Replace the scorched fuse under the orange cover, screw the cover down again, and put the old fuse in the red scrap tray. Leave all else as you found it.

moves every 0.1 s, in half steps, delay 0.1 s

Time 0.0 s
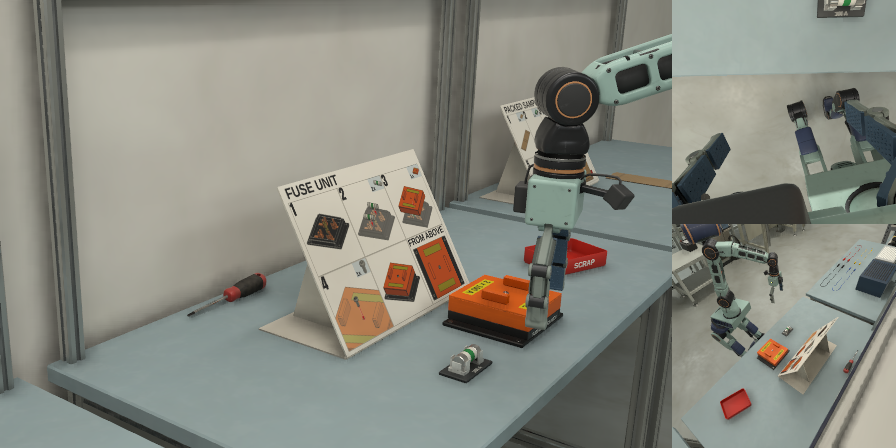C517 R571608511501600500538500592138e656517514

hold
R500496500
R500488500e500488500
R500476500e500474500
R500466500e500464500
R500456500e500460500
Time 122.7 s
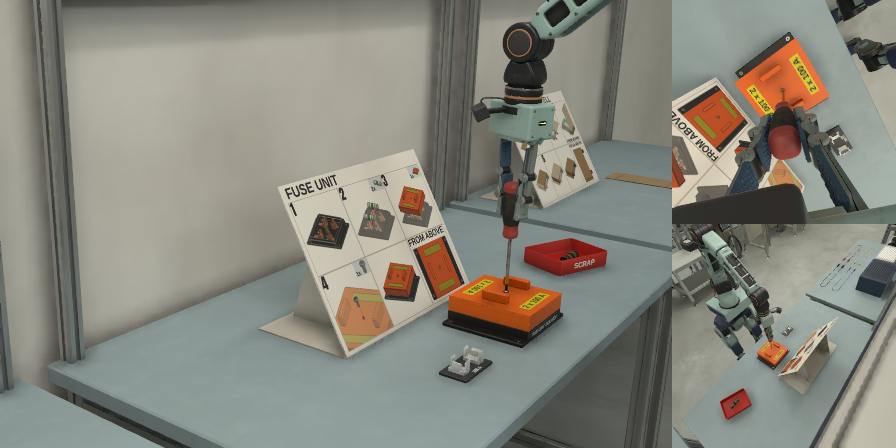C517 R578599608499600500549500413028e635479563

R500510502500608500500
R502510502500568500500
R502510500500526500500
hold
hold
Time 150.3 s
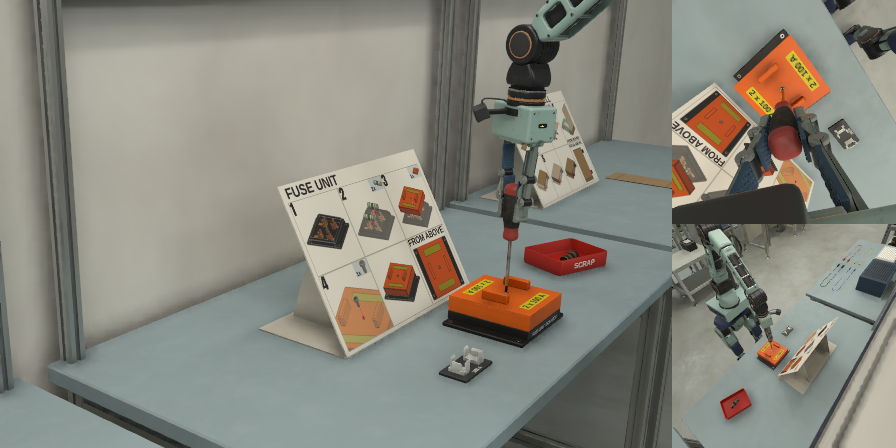C517 R578600608497600499545500411028e629479557

hold
R500508500500508500500
hold
hold
R502506500500496500500
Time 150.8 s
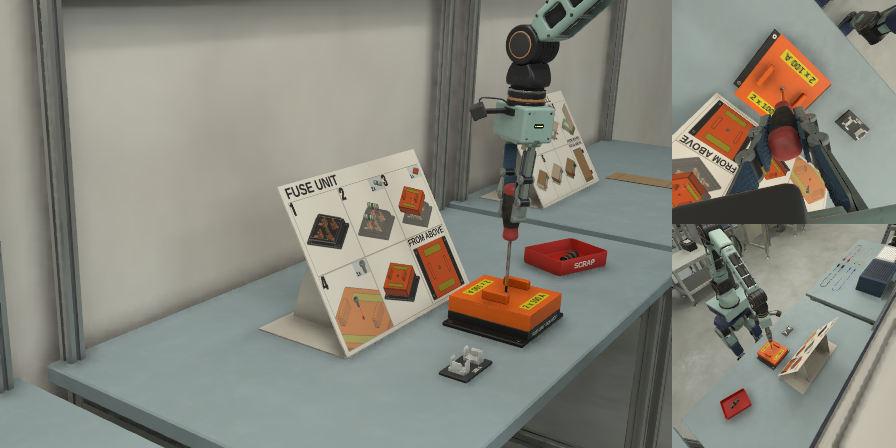C517 R578600608497600499535500406028e629479557

R502502500500488500500
R500496500
R500488500
R498480498500498500500
R496472494
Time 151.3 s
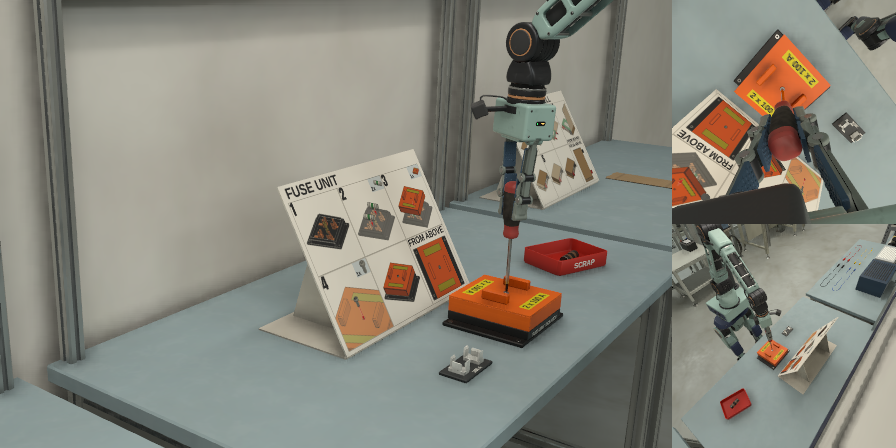C517 R578599608497600499540500408028e629479556

R487460485496496506500
R474452472493492512500
R465464458493490516500
R458484447491488517500
R452498443489486521500
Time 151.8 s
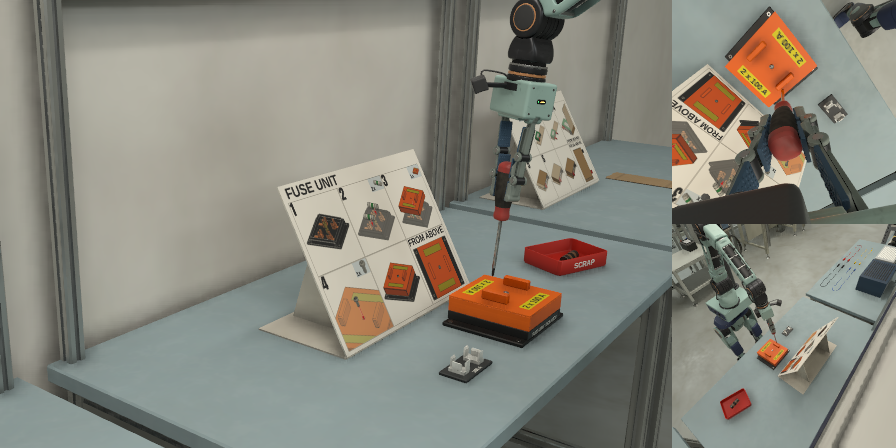C517 R572589600487599494546500411028e634476552

R452504445487486521500
R452506445487486521500
R452508443487486521500
R452510443487486521500
R452514443485486521500
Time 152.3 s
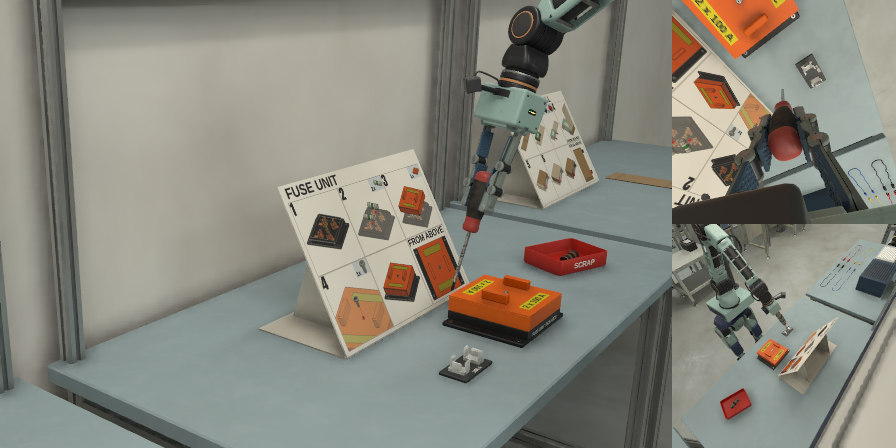C517 R558590584470593479558500419028e635476551

R450516442485486519500
R450516440483486519500
R452518441483486519500e479516537
R452518441483486519500
R450520440483486519500
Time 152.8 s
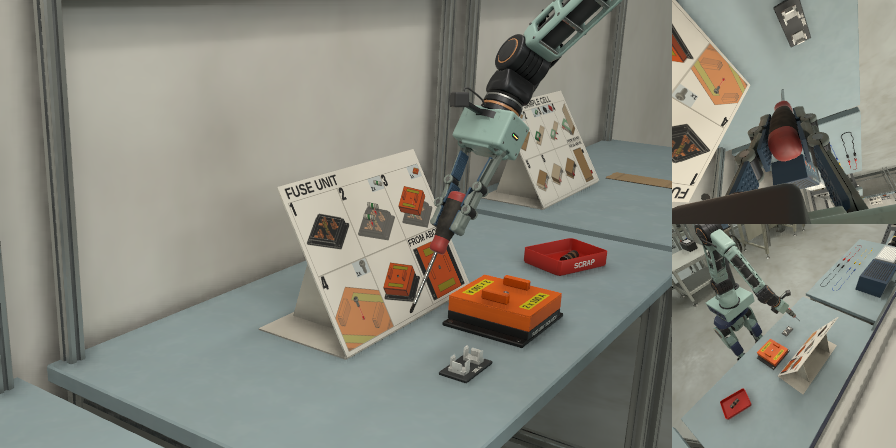C517 R545595568459582461569500427028e629479558

R448524438481486519500
R448526438481486519500
R450526438479486519500
R448526436479486519500
R446530434479484519500
